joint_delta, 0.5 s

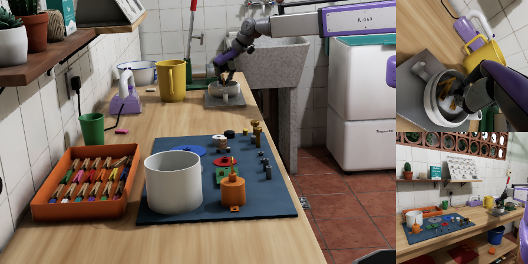R joints 72 84 174 21 -50 -54, 336 -699 79, -10 -18 -98, 86 -51 0, 0, tips 15 35 122, 16 62 122, 7 33 70, -7 29 64, -17 31 56. Torso joints 687. Base. Camera 1371 894 513, -47 -82 -32, -86 51 -6

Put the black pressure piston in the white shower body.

R500480503506519491500t501512496i502488497m500500500r500500499l501500501 B500500500
